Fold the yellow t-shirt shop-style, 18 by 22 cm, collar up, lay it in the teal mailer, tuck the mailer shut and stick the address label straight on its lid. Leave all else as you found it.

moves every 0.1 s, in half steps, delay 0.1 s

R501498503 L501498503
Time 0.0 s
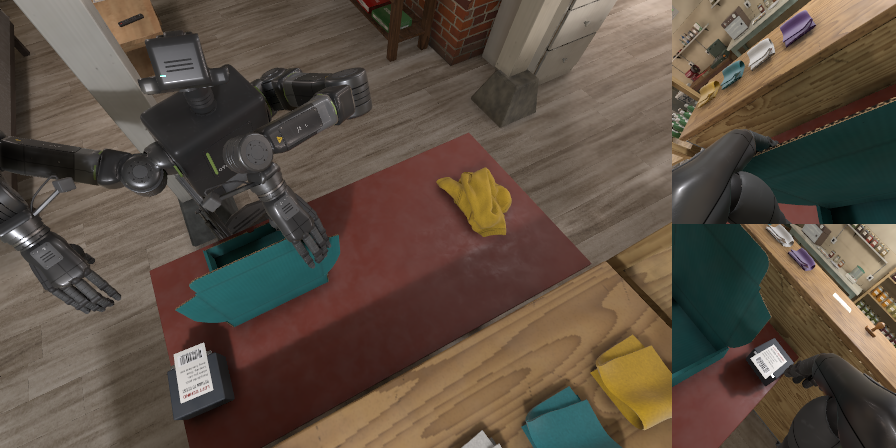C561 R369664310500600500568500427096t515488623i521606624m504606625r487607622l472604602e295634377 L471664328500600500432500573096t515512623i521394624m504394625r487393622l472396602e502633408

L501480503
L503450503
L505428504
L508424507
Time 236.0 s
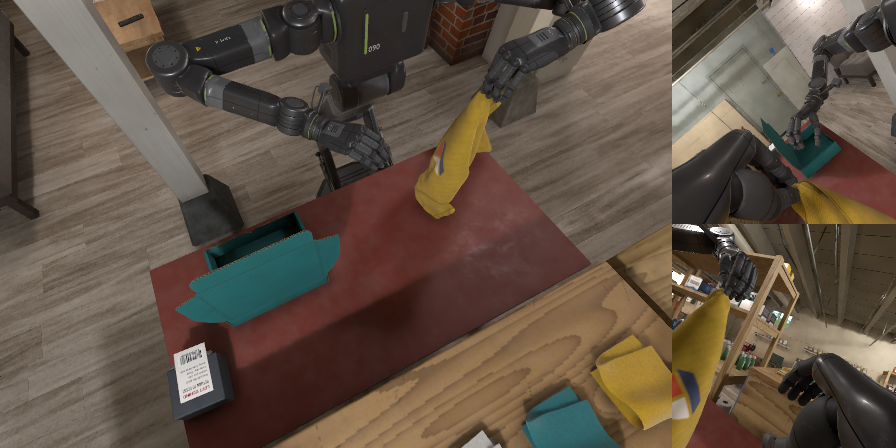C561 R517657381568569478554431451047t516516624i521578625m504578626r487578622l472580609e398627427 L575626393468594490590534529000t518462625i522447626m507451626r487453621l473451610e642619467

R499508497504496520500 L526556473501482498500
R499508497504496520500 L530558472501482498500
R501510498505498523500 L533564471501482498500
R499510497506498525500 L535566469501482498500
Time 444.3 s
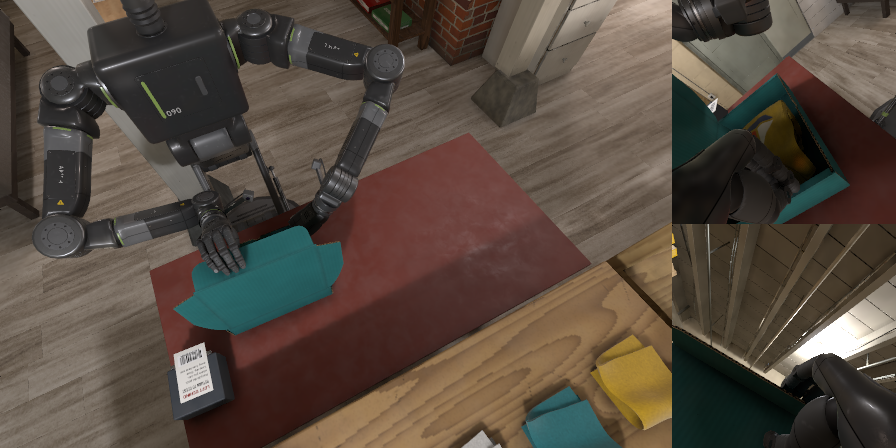C561 R442664317550525417510403477032t515519624i521566624m505565623r488568620l473578609e343661334 L469713359500600499591500542000t513453621i523455624m503453623r487449622l472447609e523639432

R486482525i500504501m500501500r500507501e496498499 Li498513493l500501500
R490486518i500508501m500504501 Lt507477488i501516493m502508498r500504500l500503500
Ri500509501m500505501 Lt506482491i502513495m502506499l500504500
Rm499506501 Lt504490494i502507497m501502500r500502500l500502500
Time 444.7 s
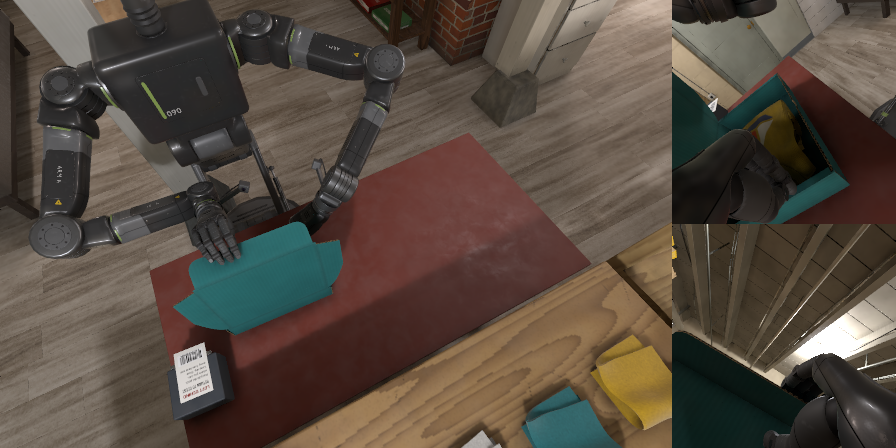C561 R440661321550526417510403476036t515519624i521572625m504568624r488575621l473578609e342660333 L469713359500600499591500542000t511452620i519455624m502452623r487452622l472450610e523639432

Rm499505501 Lt503497498i503500500m501499501r500498500l501497500
Rm499505501 Lt501506501i504495502m500497503
R500500500m500503501 Li502498501m499498503r500502500l500501500
Lt499506501i502495502m499496503r500499500l500499500
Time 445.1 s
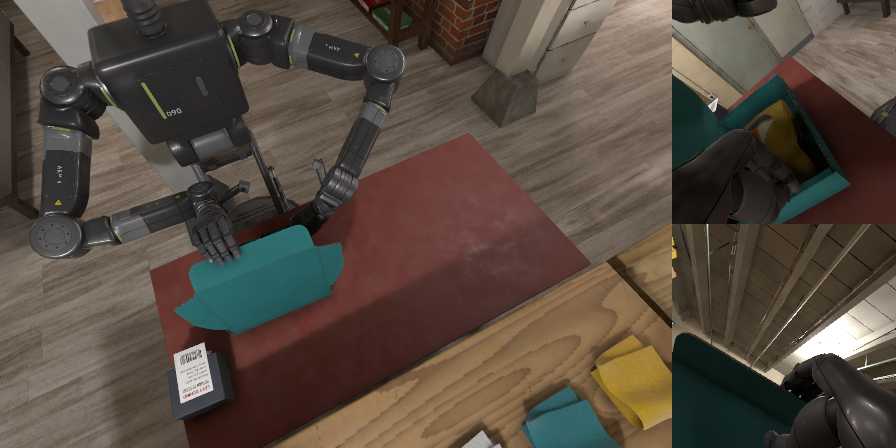C561 R440661321550526417510403476041t515519624i521575626m503575625r488575621l473578609e342660333 L469713359500600499591500542000t513453620i523454624m503452623r487450622l473448610e523639432

R502502501
Lt498505501i501495502m499495503
Lt498505501
hold
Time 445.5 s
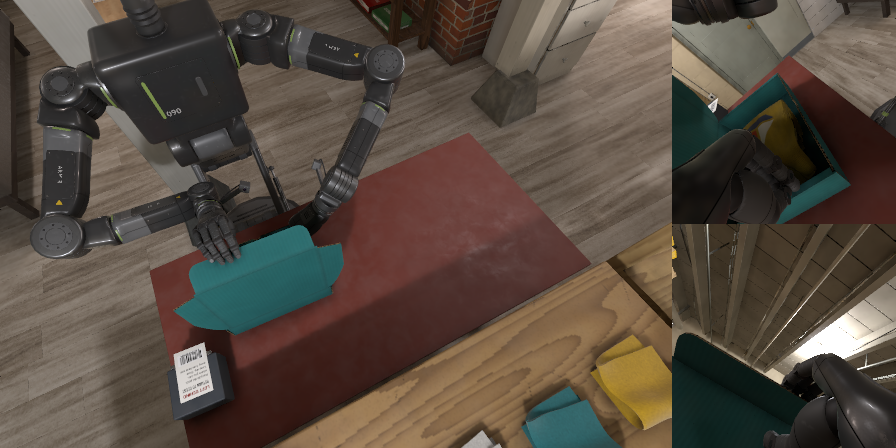C561 R441661321550526417510403476042t515519624i521576626m504575625r488576621l473578609e343660333 L469713359500600499591500542000t513454620i524452625m503453623r487449622l473447609e523639432

Li501497501
Ri501499500 Lt498505501m498495504
Rt500499500i500501500 Lm498494504
Rt500492501i501509501m501505501r500494498l500499500
Rt500482501i501518501m501515501r501479488l502484496
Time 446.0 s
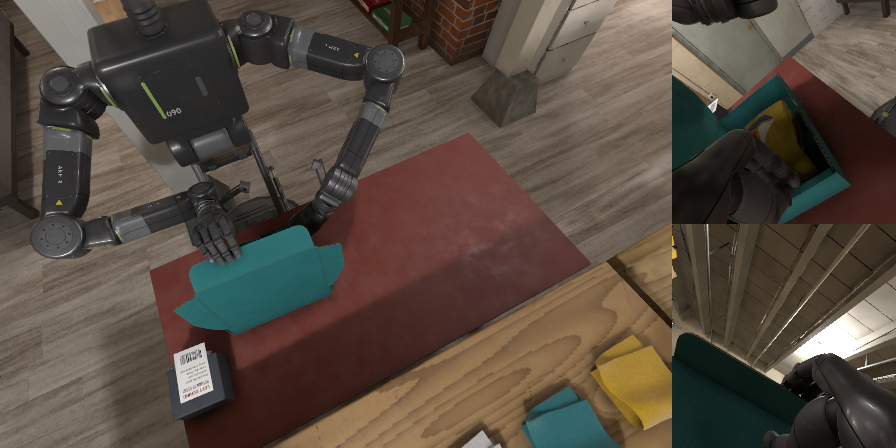C561 R440661321550526417510403476043t515518624i521576626m504575625r488576621l473578609e343660333 L469713359500600499591500542000t514456620i525449626m503453623r487449622l473447609e523639432

Rt501475500i502526499m502525501r502467468l506466482 Li499501500
Rt501476497i502519498m502525499r502469453l506463460
Rt500485497i502511498m502517498r501482460l503477457 Li498501500
Ri501505498r501495476l500494472 Li499501500
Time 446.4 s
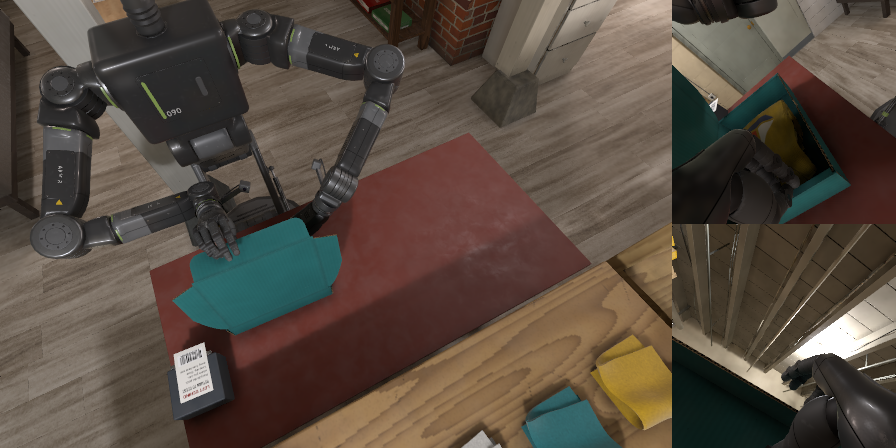C561 R441661321550526417511403476096t515491624i523602625m506602626r489541583l478540582e343660333 L469713359500600499591501542000t514456620i524449626m503453623r487449622l473447609e523639432

Ri500503499r501500493l500502487
Rm500501500r501500497l500501494 Lt498503500i499502499
Rr500500497
Rl501500499
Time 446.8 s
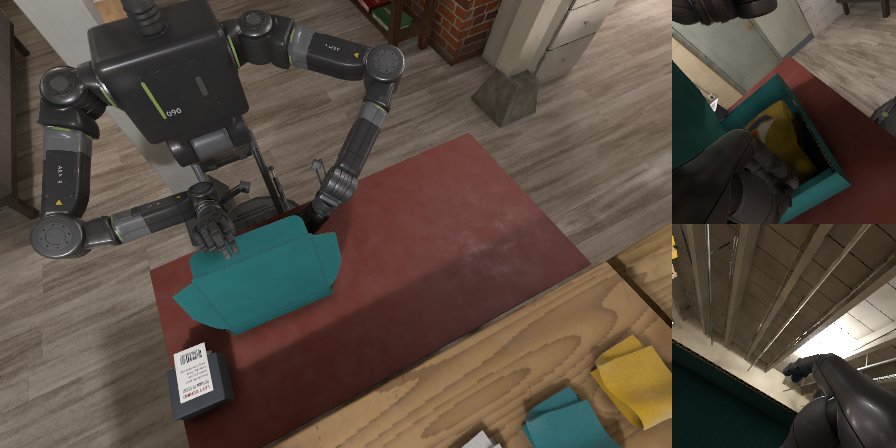C561 R440661321550526418511403476096t515488623i523606624m507606625r490540568l478539560e343660333 L469713359500600499591500542000t514457619i523450626m503453623r487449622l473447609e523639432

Rr500500497
hold
Rr500500498
hold
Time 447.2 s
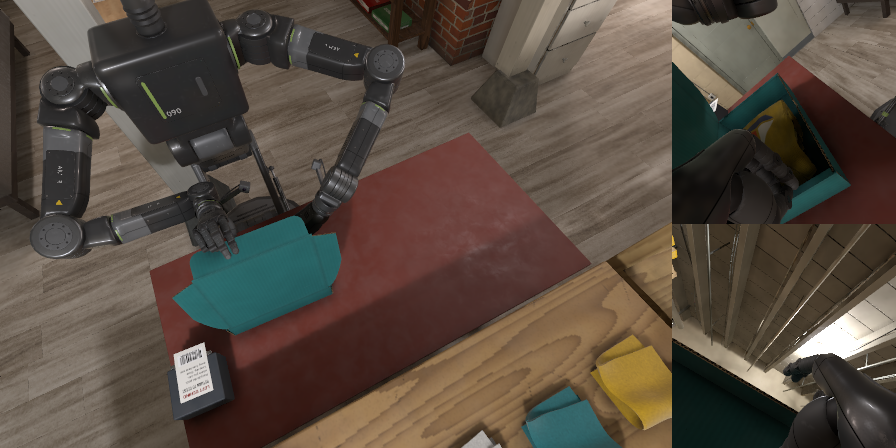C561 R441661321550526417511403476096t515488623i523606624m507607625r490540566l479540560e343660333 L469713359500600499591500542000t513457619i522450625m503453623r487449622l473447609e523639432

Rr499500500
Rr500500501
Li500502500
hold
Li499502500
hold
Li499502499
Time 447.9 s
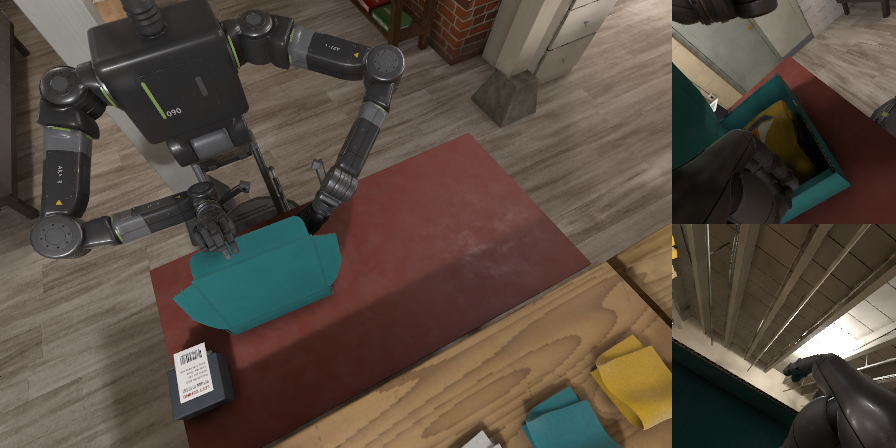C561 R440661321550526418511403476096t515488623i523606624m507607625r490541566l479540560e343660333 L469713359500600499591500542000t513458619i522451625m503453623r487449622l473447609e523639432

hold
hold
Rr500499500
hold
hold
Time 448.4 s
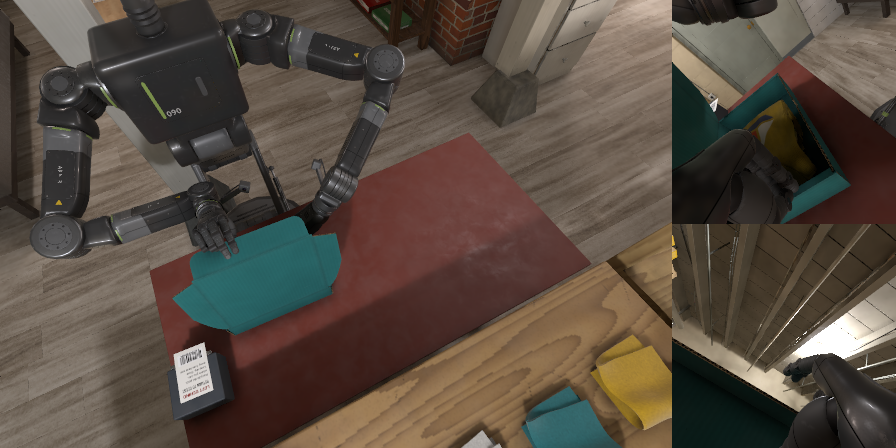C561 R440661321550526418511403476096t515488623i523606624m507607625r490540566l479540560e343660333 L469713359500600499591500542000t513460620i522453624m503453623r487449622l473447609e523639432

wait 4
Lt499501500
hold
Li500499501
Lt499500500
hold
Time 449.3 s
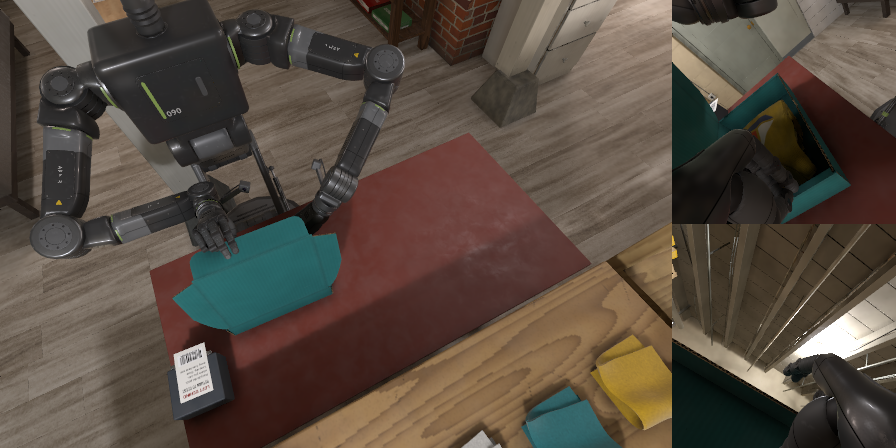C561 R440661321550526418511403476096t515488623i523606624m507607625r490540566l479540560e343660333 L469713359500600499591500542000t512460619i522452625m503453623r487449622l473447609e523639432

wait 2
Li500501500
hold
Lm498494504
hold
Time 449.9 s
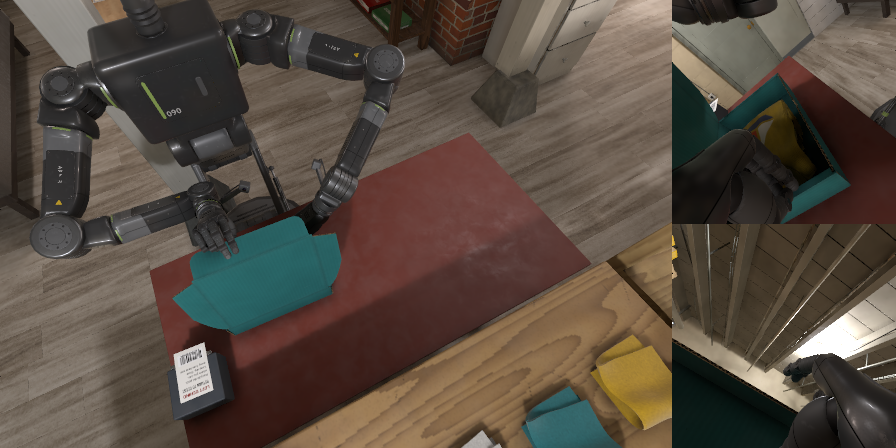C561 R440661321550526417511403476096t515488623i523606624m507607625r490540566l479540560e343660333 L469713359500600499591500542000t512460619i522452625m503453623r487449622l473447609e523639432

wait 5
Rr500500501 Lm499495504
hold
Lt498500501
hold
Lm498495503
Rr500500499 Lt499500500
hold
hold
R496476507t500507501i500495501m500498500 L503482503
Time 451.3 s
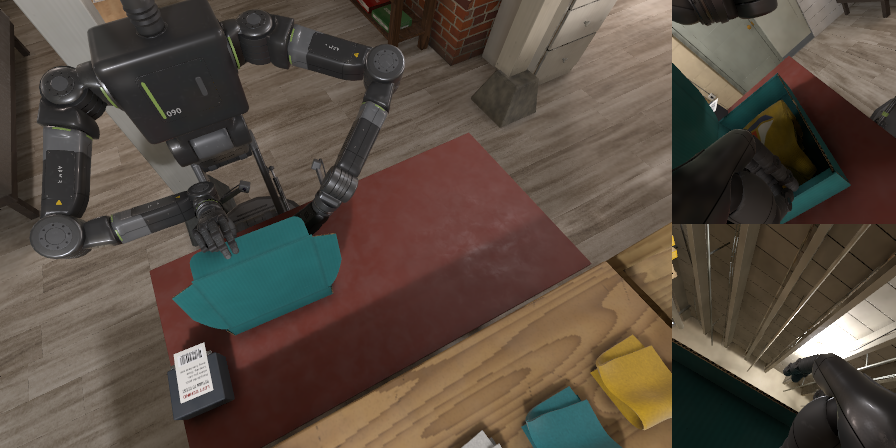C561 R441661321550526418511403476096t515488623i523606624m507607625r490541566l479540560e343660333 L469713359500600499591500542000t512460620i522452625m503453623r487449622l473447609e523639432

R491456514t500512501i500488501m500492500 L507456504t499505501i501495502m498491504r500495500l499496500
R487444521504500499500t500516501i500484501m500487500e498480493 L509442505503492503500t499515502i502486502m498482504r498485501l499490501
R483454526509498499500t500514500i500487500m500487500e496480492 L511446506504484508500t500523502i500478502m499475502r500479500l499480500
R475458530515496499500t500513500i500488500m500487500 L513456506504478512500t501520501i499477500m499482500r500479501l500483500
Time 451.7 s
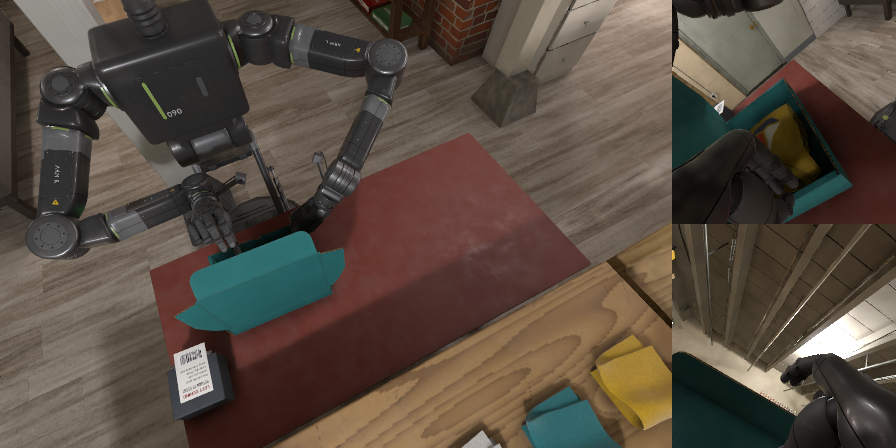C561 R439653324551528419511404473074t515503624i523590625m507595625r490540566l479540560e342657332 L471705360498600501589501546018t511472622i523441628m500435628r486436622l472437610e524636436

R471466531520496498500t500513500i500487500m500488500 L517460506504476514500t502512501m500486499r502489499
R467470525521494499500t500507500i500488500m500488500 L520464504504476512500i499491498r501495499l501492499
R467476519521494499500t500505500i500495500m500489500 L524464504504476512500m501497499r501498499
R467480506524494497500t500503500i500497500m500495500 L526466504504474514500t501499501e506488533
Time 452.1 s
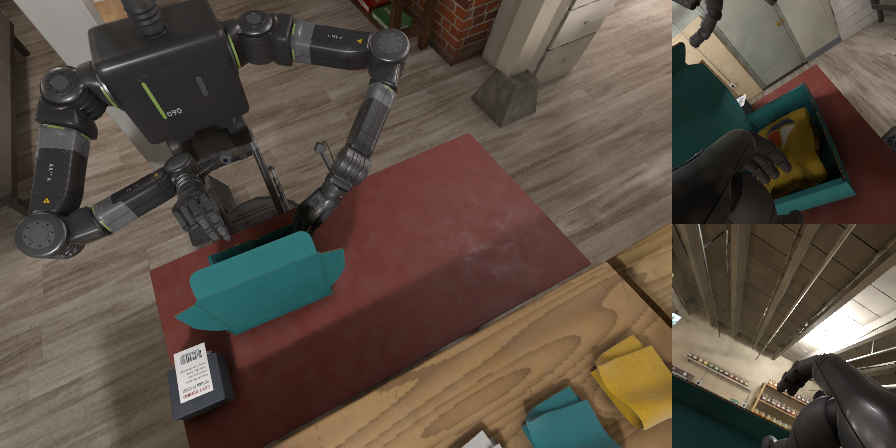C561 R434649329553537424511408463051t515514624i523577625m507582625r490540566l479540560e340656332 L474699360490599503581507558045t513484623i521426626m500422627r487425622l472424609e526634441

R468486494524494497500t500503500m500496500 L530468504506474515500t501499501i500499500e506486533
R466488482526494498500t500501500m500499500 L532470504506472515500
R461490477525494500500t501511499i500494499m500493499r500500498l500500498e438474503 L533472502506472515500
R454488474526494498500t500502500i500499500m500499500r500499500l500499500e425464505 L535472501505470516500
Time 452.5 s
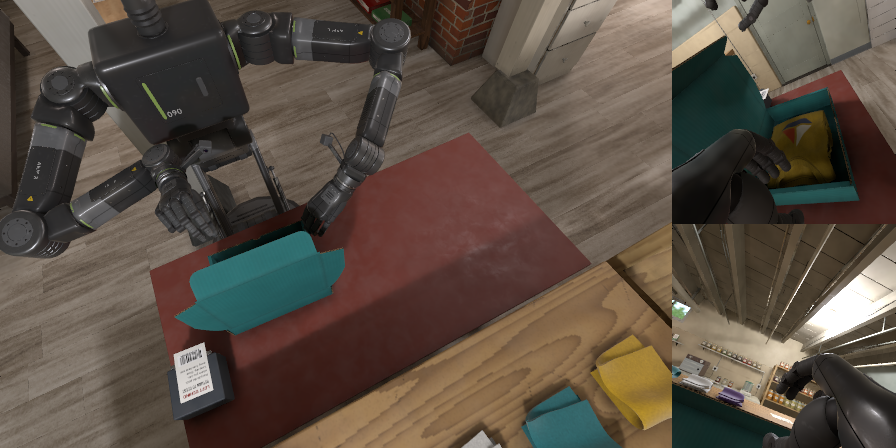C561 R428647327557550435512416447043t515518624i523575625m506576625r490540566l479540559e329652332 L481692361479598503567512574044t514483624i521425626m501422627r488424621l472422609e527632449

R449490471526494498500t501511499i500495500m500495499r500500498l500500498 L536472499505470516500t501499500
R443492469528494499500t500496501i500503501m500502501r500500501l500500501 L536474499505470516500
R440490466528492499500 L535472497505470516500
R440492464528492499500 L531472495505470516500
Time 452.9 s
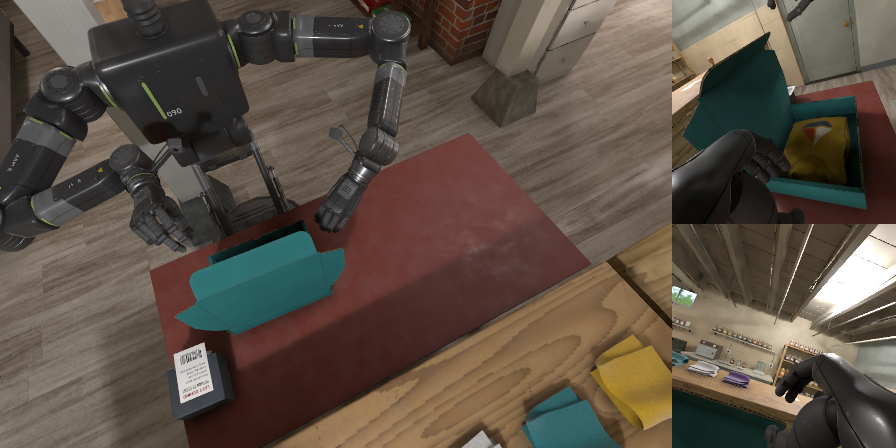C561 R418645321560560447514427433039t515521624i523574626m507574625r490540565l478539559e312645335 L488687360468595501549516586044t515482624i521425626m501422627r488424621l472422609e527631454

R441492462528492499500 L530468493505468516500
R447494464528494499500 L526466492505468516500
R450496465528494499500e425456543 L523464488505468516500
R457498465530494499500e439462539 L520466485505468516500
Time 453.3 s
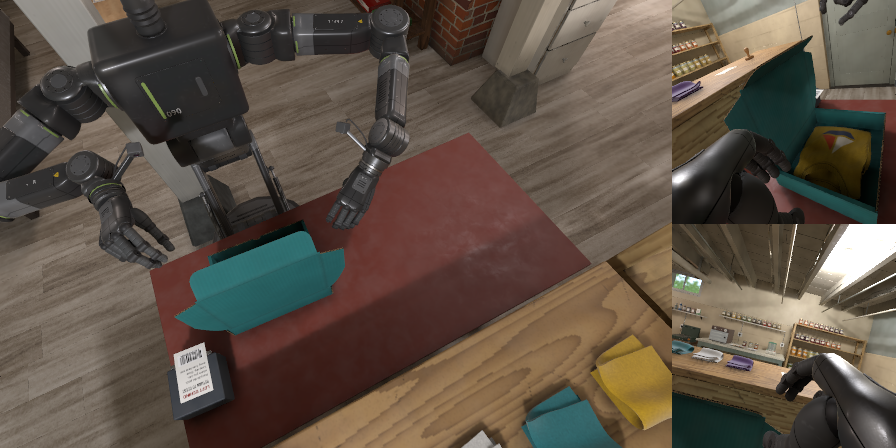C561 R409645316563567460516438423042t515518625i523576626m507575626r490540566l478539560e298640341 L492682359458591497531517594044t515482624i521425626m501422627r488424621l472422609e527631458

R463498467530492497500e452468537 L520466483505470516500
R467502466528492497500 L521466480505470516500
R471504465526492498500 L522464478505470516500
R473510466525494500500 L522468478506470515500
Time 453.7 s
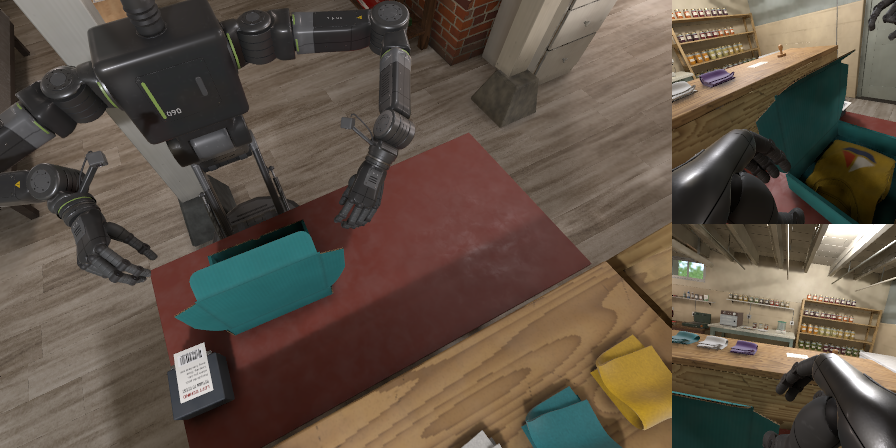C561 R402646309565572478520456413042t515518625i523576626m507575626r490540566l478539560e287633350 L496674355449585490506515599044t515482624i521425626m501422627r488424621l472422609e527629460

R476510465526494498500 L523468476506472515500
R478514463526494498500 L521470475506472515500
R481516462526494498500 L521468473504472514500
R485518463523494499500 L519470475504474514500
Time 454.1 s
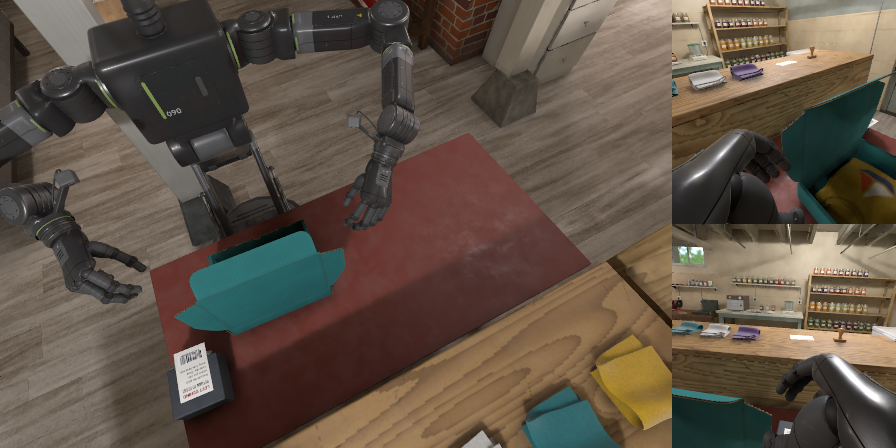C561 R398648302567574494524471407042t515518625i523576626m507575626r490540566l478539560e285631352 L500668349443581483486511598044t515482624i521425626m501422627r488424621l472422609e527627459

R487518464523494499500 L519470475504476514500
R488520465523494499500 L517472474504476514500e502482486
R490518467521494499500 L518472472504476512500
R492520468521496499500 L518472472504476512500
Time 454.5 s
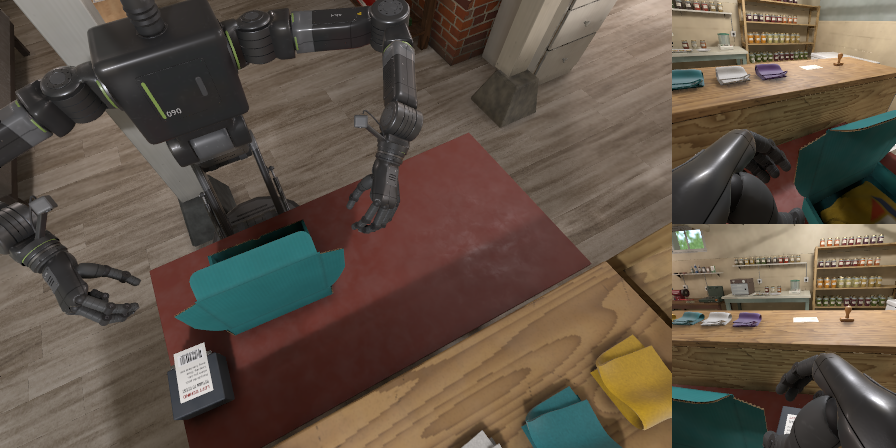C561 R396652297567574506527484405042t515518625i523576626m507575626r490540566l478539560e285631351 L503664345440576476472507596044t515482624i521425626m501422627r488424621l472422609e527626458

R494520468520496498500 L518474472504476512500
R494522467520496498500 L515474473504476512500
R495520469519494500500 L514476475503478511500
R497514482513496500500 L509482484502486507500
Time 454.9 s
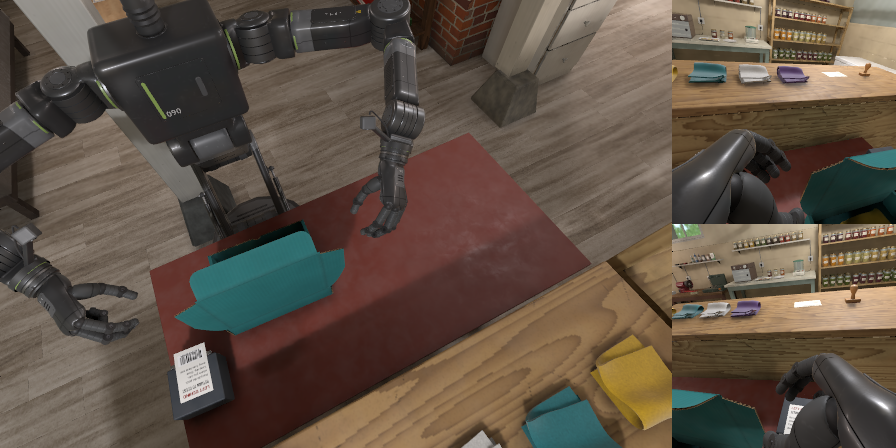C561 R394656290568571520530498405042t515518625i523576626m507575626r490540566l478539560e289632348 L507658338438572468455501589044t515482624i521425626m501422627r488424621l472422609e527622454

hold
R499498502
hold
hold
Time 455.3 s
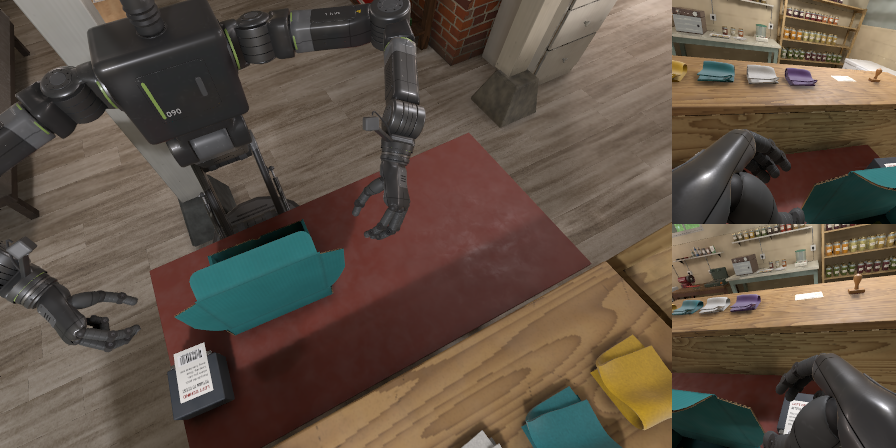C561 R394657289567571522531500405042t515518625i523576626m507575626r490540566l478539560e290633347 L508657337438571467453500588044t515482624i521425626m501422627r488424621l472422609e527621454

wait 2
L499500502
hold
L499498504
hold
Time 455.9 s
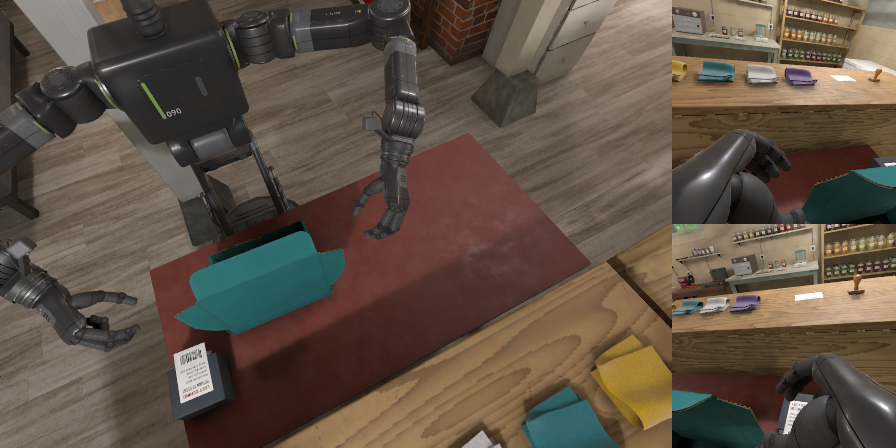C561 R394657289567571522531500405042t515518625i523576626m507575626r490540566l478539560e290633347 L508657337438571467453500588044t515482624i521425626m501422627r488424621l472422609e527621454

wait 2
L499498502t500501501i500498500
Lt500507502i500491502m500495501r500505498l500501500
Lt500517501i501484501m501485501r501521488l503515497
Lt501524499i502476499m501477500r502533468l505532484
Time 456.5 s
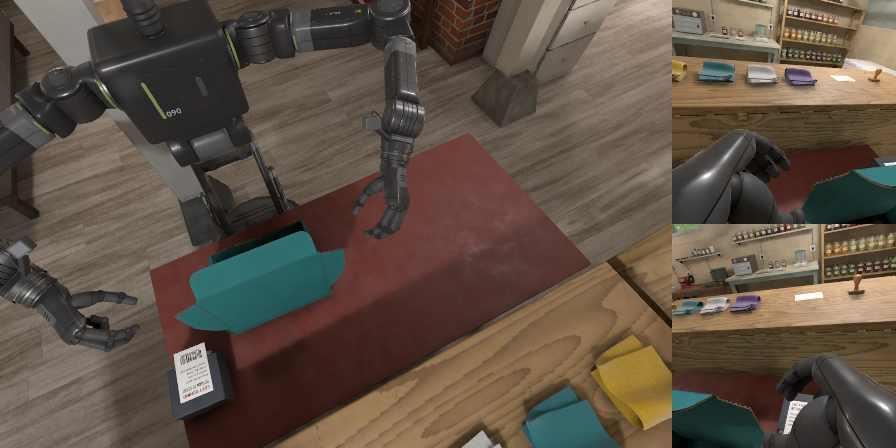C561 R394657289567571522531500405042t515518625i523576626m507575626r490540566l478539560e290633347 L508657337438571467453500588052t514486625i521419627m501420627r488427620l473423609e527621454

Lt501523498i502478497m504476499r502529452l506537462
Lm504484498r502516461l504523458
Lr501504480l501508468
Ll500500486
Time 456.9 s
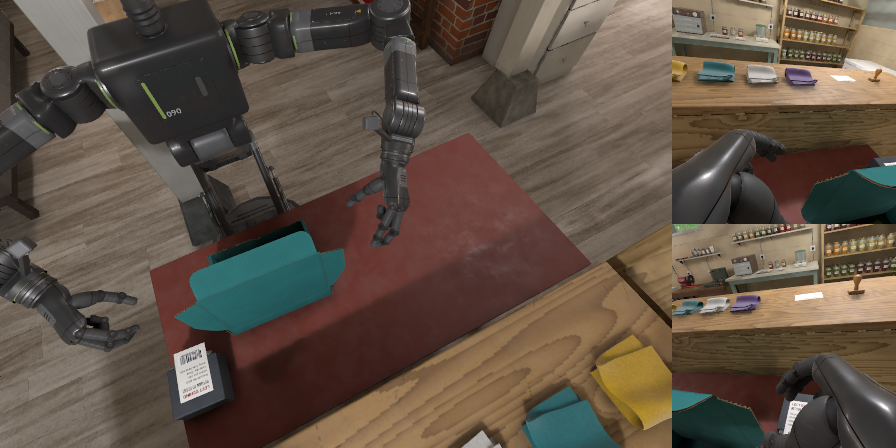C561 R394657289567571522531500405042t515518625i523576626m507575626r490540566l478539560e290633347 L508657337438571467453500588096t515511623i523394624m505394626r490460572l479462569e527621454

Lm501500499r500499495l500500494
R502502501t500504499i500498499m500498499 L496502499t500490501i500505501m501506499
R511510499500498500500t500509499i500496499m500496499r500500499l501500499 L492508491500502500500t500484501i500511501m500512499
R520516498500496500500t500503500i500498500m500499500r499500500l501500500 L488516486500504500500t500485501i500512501m500512500
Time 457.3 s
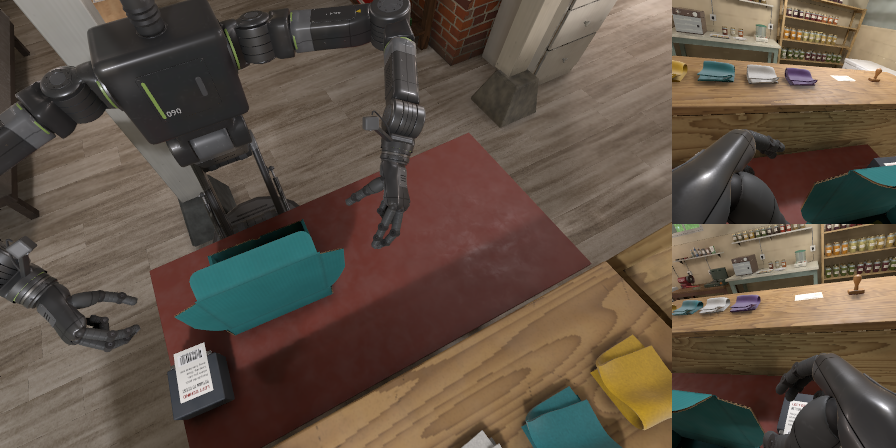C561 R395658289567571522531500405039t515520624i523574625m506574625r490540566l478539560e290633347 L507658337438571467453500588095t515507624i523397625m506396625r490460567l478461559e527622453

R524520497500496500500t500507499i500497500m500497500r500500499l500500499 L487518483500506500500t500488500i500512500m500513500
R523520499500496500500t500497500i500500501m500500501r500500501l500500501 L485520480t500488500i500512500m500513500
R525522502500494500500t500497500 L485520482500504500500t500486500i500511500m500512500
R525522502500494500500i500501500m500501500 L480522483500504500500t500487500i500512500m500512500
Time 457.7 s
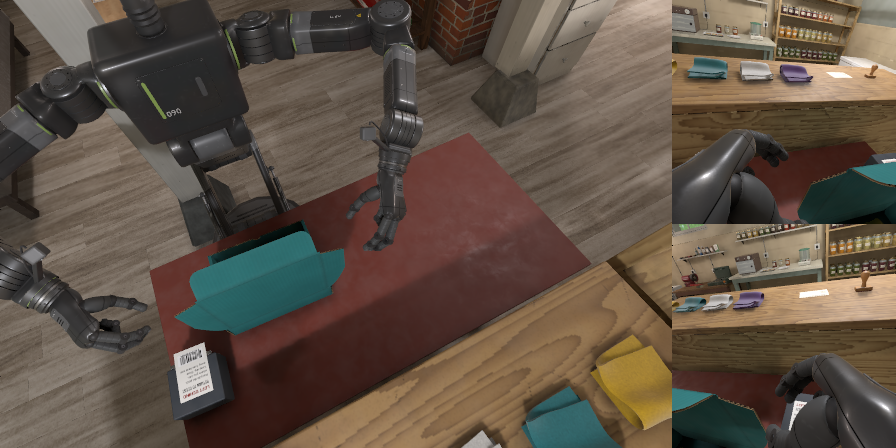C561 R399661288567571524533500406031t515526624i523572625m506572625r490540565l479539559e293634344 L505661334437571469456500590066t515492624i523411625m506411625r490460566l478461559e527623450

R527524500500494500500 L480524483500506500500t500496500i500512500m500512500
R527524502e519504487 L478526482500506500500t500498500i500505500m500505500
R528526505500494500500 L478526484500506500500t500498500i500505500m500505500
R527524507 L475526487
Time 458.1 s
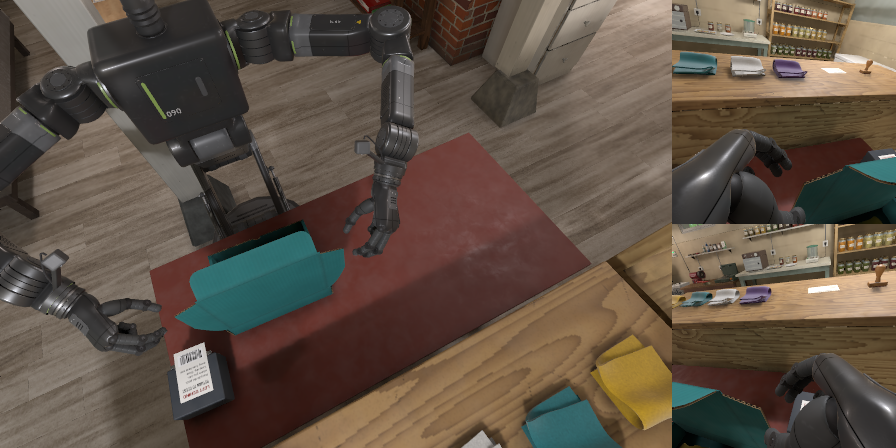C561 R405667288566571527537500407036t515521624i523573625m507573625r490540566l479539560e298636341 L501667330435571472459499591042t515482624i523425626m506425625r490460566l478461559e526625443

R526526511 L476524490498502499500m500502500
R524524510 L476524490t500488498i500507499m500507499r500500498l500499498
R524524510 L476524490t500497500i500502500m500501500r500500499l500499500
R524522510 L476524490t500501500i500499500r500500501e496496480
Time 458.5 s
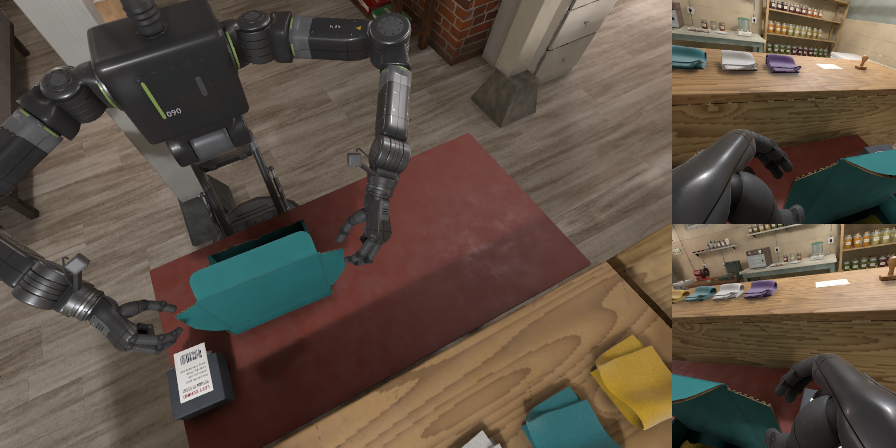C561 R410672290565571528539500408036t515521624i523573625m507573625r490540566l479539560e301638339 L497672327435571472461500592030t515475624i523430625m506430625r490460565l478461558e526626440

R522522511 L477522493r500500501
R520520511 L479518493500500500500
R520520511 L479518493m500499500
R514514509 L485514495
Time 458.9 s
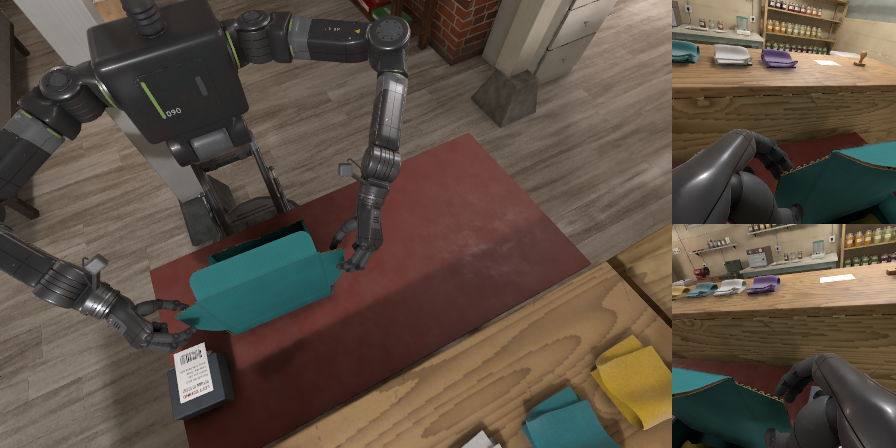C561 R414676292565570528539500408036t515521624i523573625m507573625r490540566l479539560e304640338 L493676326435571472461500592036t515479624i523427625m506428625r490460566l478460559e525626437

hold
hold
hold
hold
R499498502
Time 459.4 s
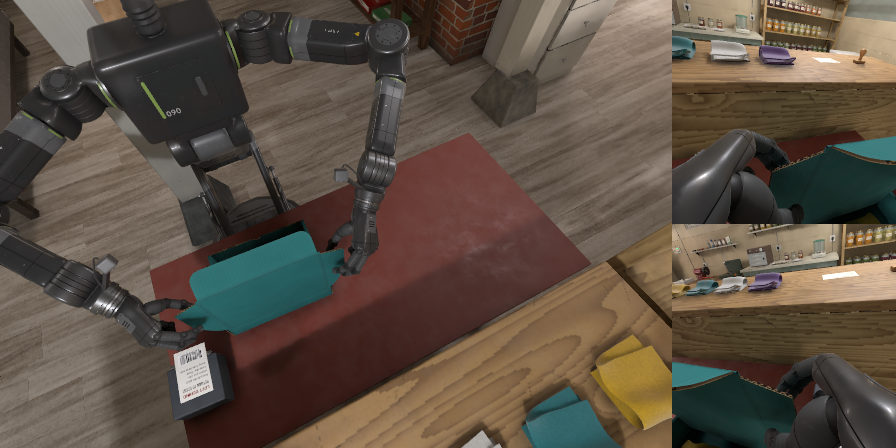C561 R415678292565571528539500408036t515521624i523573625m507573625r490540566l479539560e304641338 L491678325435571472461500592037t515479624i523427625m506427625r490460566l478460559e525626436

hold
hold
L497498501
R499496504
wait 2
Rt500502500i500498500m500497500 Lt500497500i500503500m500502500
Rt500505500i500495500m500495500 Lt500495500i500505500m500505500
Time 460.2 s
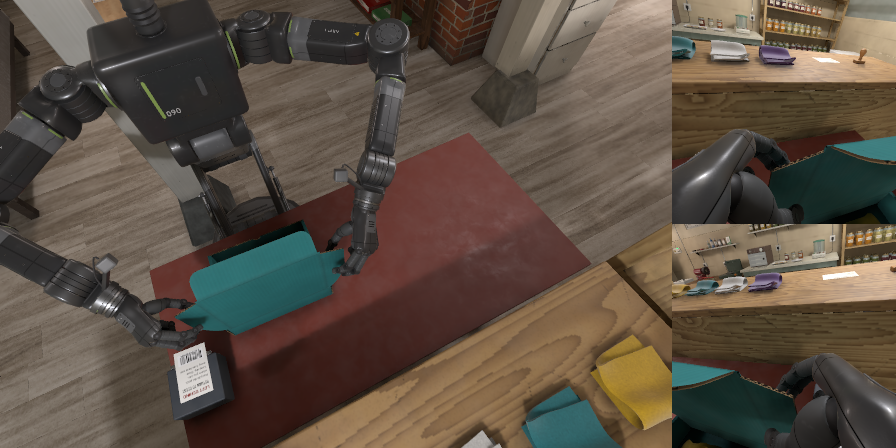C561 R415678292565571528539500408036t515521624i523572625m507572625r490540566l479539560e304641338 L491678325435571472461500592036t515479624i523428625m506428625r490460566l478460559e525626436

hold
Rt500504500i500495500m500495500 Lt500496500i500505500m500505500
Rt500503500i500495500m500495500 Lt500496500i500505500m500505500
Rt500503500i500495500m500495500 Li500505500m500505500
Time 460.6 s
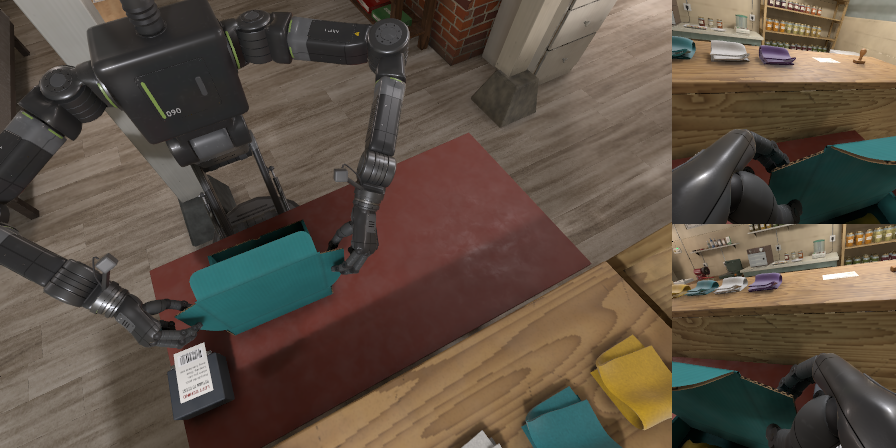C561 R415678292565571528539500408025t515527624i523566625m506566625r490540566l479539560e304641338 L491678325435571472461500592024t515473624i523434625m506434625r490460566l478460559e525626436

Rt500503500i500495500m500495500 Lt500496500i500505500m500505500
Rt500504500i500495500m500495500 Lt500496500i500505500m500505500
Rt500504500i500495500m500495500 Li500505500m500505500
Rt500504500i500495500m500495500 Lt499496500i500505500m500505500
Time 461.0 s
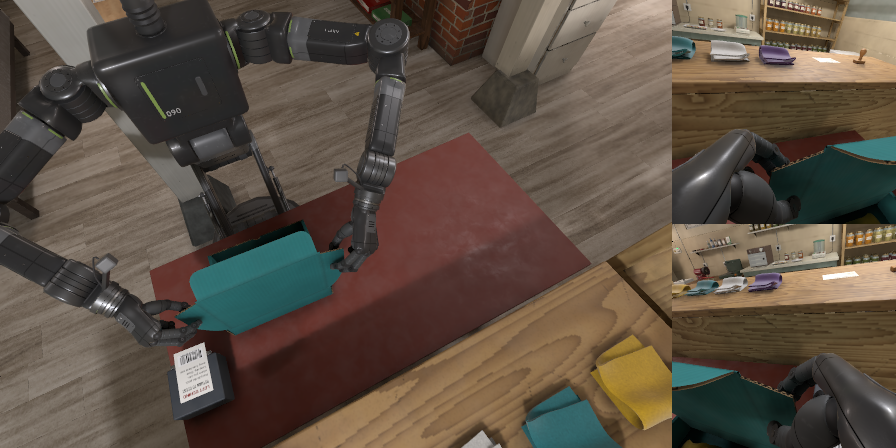C561 R415678292565571528539500408014t515531624i523560625m506560625r490540566l479539560e304641338 L491678325435571472461500592013t516469624i523440626m506440625r490460566l478460559e525626436

Rt500504500i500495500m500495500 Lt499496500i500506500m500505500
Rt500504500i500495500m500495500 Lt500496500i500506500m500505500
Rt500504500i500495500m500495500 Lt500496500i500506500m500505500
Rt500504500i500495500m500495500 Lt500496500i500505500m500505500
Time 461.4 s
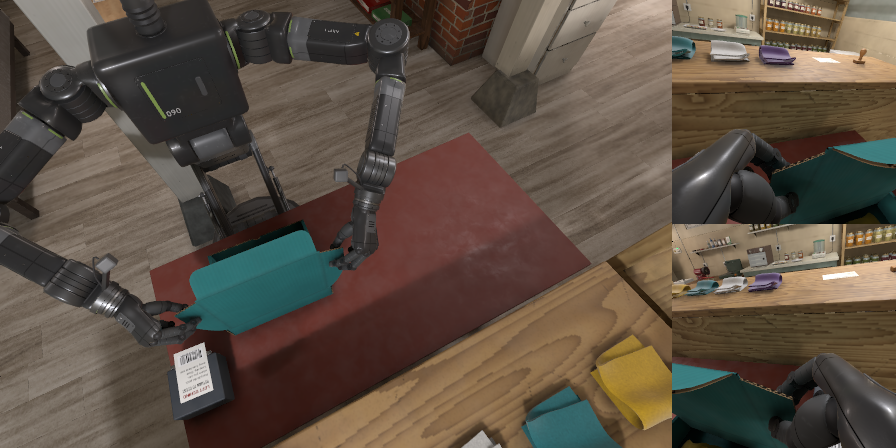C561 R415678292565571528539500408005t515535624i523555626m506555625r490540566l479539560e304641338 L491678325435571472461500592004t515465624i523446626m506445625r490460566l478460559e525626436

Rt500504500 Lt500496500
Rt500506498i499497498m499497498r500500499l500500499 Lt500494498i499505498m500503498
Rt502519492i498492495m499492494r500500497l500500497 Lt502481493i497510496m499508495r500500498l501500498
Rt504530485i496486493m498486491 Lt504470485i496515492m499514491r500500497
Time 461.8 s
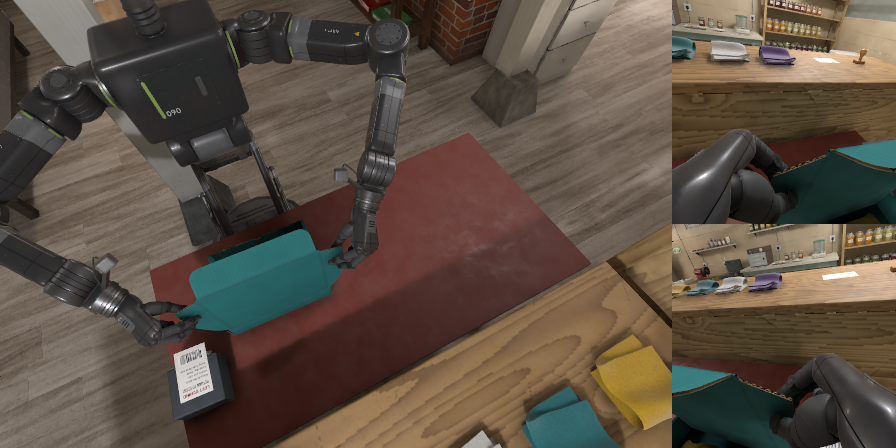C561 R415678292565571528539500408000t515537624i523551625m506552625r490540565l478539559e304641338 L491678325435571472461500592000t515462624i524449626m506448625r490460566l478460559e525626436

Rt504531484i496485493m499485491r500500497l501500497 Lt505467483i495517492m498515491l501500497
Rr500500497l501501498 Lt505467483i495518492m500516491r500500497
Rm497485491r500500497l501501498 Lt504467483i493517492r500500497l500500498
Rr500500497l501501498 Ll500500498
